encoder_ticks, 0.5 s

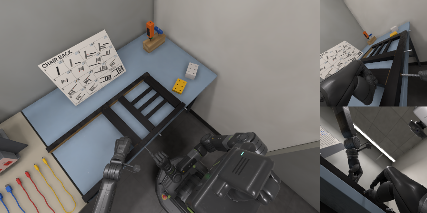R joints 25 6 -88 88 -113 -88 96, 362 86 15, 100 2 5, -5 7 100, 0, tips 15 36 124, 17 53 126, 7 45 63, -10 42 56, -22 42 51. L joints 85 63 -93 115 80 -22 4, 488 133 34, 16 -32 -93, -61 71 -35, 0, tips 21 -44 80, 17 -47 124, 6 -44 75, -10 -41 66, -22 -39 60. Torso joints 200. Base. Camera 276 184 930, 26 -34 -90, -71 -70 7
2332,2117,1045,3049,764,1044,3136,0,15,36,124,17,53,126,7,45,63,-10,42,56,-22,42,51,3020,2763,992,3358,2961,1793,2096,0,21,-44,80,17,-47,124,6,-44,75,-10,-41,66,-22,-39,60,200,0,0,2048

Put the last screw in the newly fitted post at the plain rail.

2336,2116,1048,3046,768,1047,3140,0,17,44,122,18,46,122,7,45,63,-10,43,56,-21,41,51,3016,2760,987,3354,2956,1791,2097,0,21,-44,81,16,-50,125,6,-44,75,-10,-41,66,-23,-39,61,200,0,0,2048
